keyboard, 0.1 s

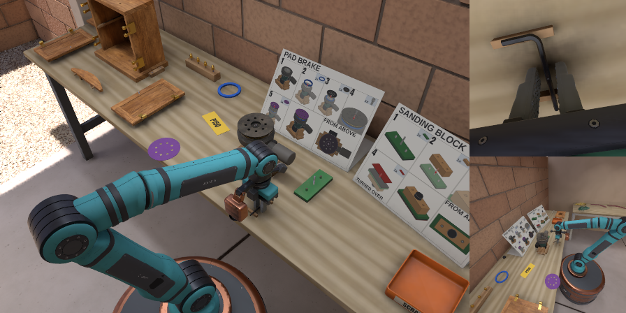R 26 1068 819, 0 100 0, 71 0 -70, 19. Base. Camera 1084, -4 71 70, 100 5 0

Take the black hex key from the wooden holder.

> f1 x19
